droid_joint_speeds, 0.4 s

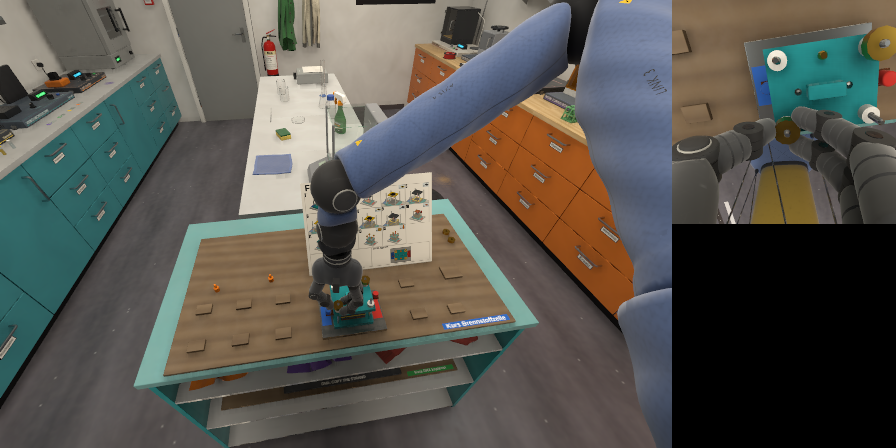R joints 111 19 -123 130 -58 -1 -69, 534 -36 130, 0 0 -100, -12 -99 0, 12, tips 0 -18 176, 15 16 178, -15 16 178. Torso joints 779. Base. Head -4 42. Camera 141 -10 761, 74 -5 -67, -6 -100 0

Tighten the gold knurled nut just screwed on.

[-0.08, 0.05, 0.08, -0.01, -0.09, -0.02, 1.81, 1.00, 0.000, 0.000, 0.000, 0.000, 0.000, 0.000, 0.000, 0.000, 0.000, 0.003, 0.000, 0.000, 0.000, 0.00, 0.00]
